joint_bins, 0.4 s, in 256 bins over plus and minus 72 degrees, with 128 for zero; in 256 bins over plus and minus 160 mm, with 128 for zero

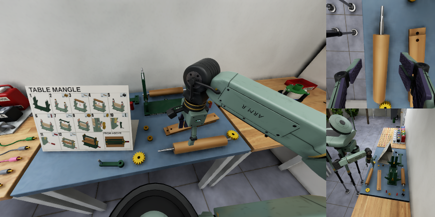R joints 103 105 -61 133 -59 99 -54, 480 -156 137, 0 0 -100, 100 2 0, 72. Torso joints 600. Base. Camera 238 -15 515, 72 -13 -68, -18 -98 0

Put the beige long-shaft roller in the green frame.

137 117 110 125 107 125 110 152 128 128 128 128
